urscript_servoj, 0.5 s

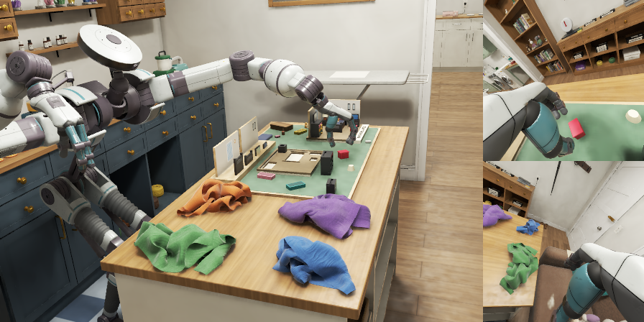R joints 132 99 -60 117 -97 92 -145, 523 -605 300, 1 1 -100, 93 -36 1, 119, tips 21 -14 152, 30 130 154, 6 130 155. L joints 141 41 -110 78 65 -73 84, 963 339 77, 3 -2 -100, -76 -65 -1, 53, tips 22 -22 153, 34 -95 154, 9 -96 154. Torso joints 278. Base. Camera 1431 -1428 670, -43 83 -34, 90 44 -7
servoj([2.3105, 1.7350, -1.0512, 2.0334, -1.6966, 1.6112, -2.5238]) # right
rq_move(0) # right
set_thumb([0.021, -0.014, 0.152]) # right
set_index([0.030, 0.130, 0.154]) # right
set_middle([0.006, 0.130, 0.155]) # right
servoj([2.4560, 0.7197, -1.9196, 1.3669, 1.1370, -1.2798, 1.4679]) # left
rq_move(142) # left
set_thumb([0.022, -0.022, 0.153]) # left
set_index([0.034, -0.095, 0.154]) # left
set_middle([0.009, -0.096, 0.154]) # left
set_torso([0.278])
set_base([0.000, 0.000, 0.0000])

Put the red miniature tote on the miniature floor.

servoj([2.3108, 1.7353, -1.0512, 2.0334, -1.6957, 1.6108, -2.5236]) # right
servoj([2.4536, 0.7089, -1.9239, 1.3554, 1.1401, -1.2948, 1.4559]) # left
rq_move(150) # left
set_index([0.034, -0.094, 0.155]) # left
set_middle([0.009, -0.094, 0.154]) # left
set_base([0.000, 0.000, 0.0005])
